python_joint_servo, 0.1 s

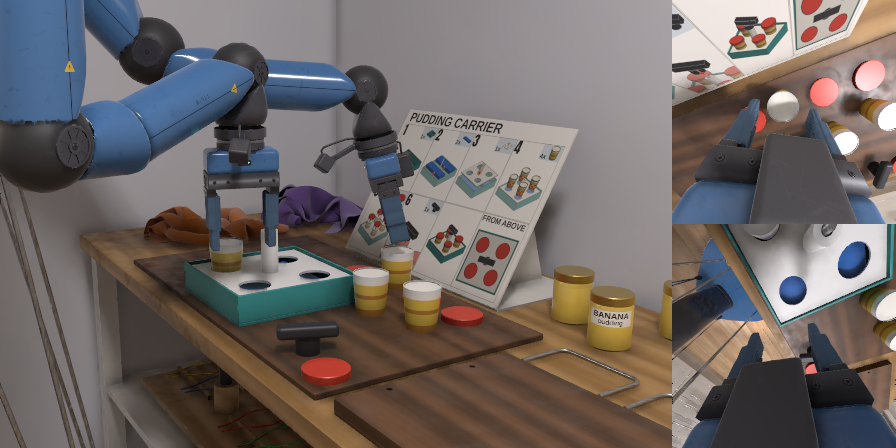R joints -27 -9 117 0 -107 -48, 339 -82 132, 0 0 -100, 97 -25 0, 66. L joints -26 34 52 1 -72 -4, 619 -53 105, 21 -12 -97, -51 -86 0, 68. Torso joints 845. Base. Camera -97 -1034 393, 51 83 -23, 85 -52 0
right.servo_j([-0.473, -0.166, 2.040, 0.003, -1.874, -0.840])
right.gripper.move(0.066)
left.servo_j([-0.456, 0.593, 0.914, 0.017, -1.261, -0.077])
left.gripper.move(0.068)
torso.move(0.845)
base.move(0.000, 0.000, 0.000)

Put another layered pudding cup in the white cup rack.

left.servo_j([-0.456, 0.598, 0.883, 0.018, -1.234, -0.078])
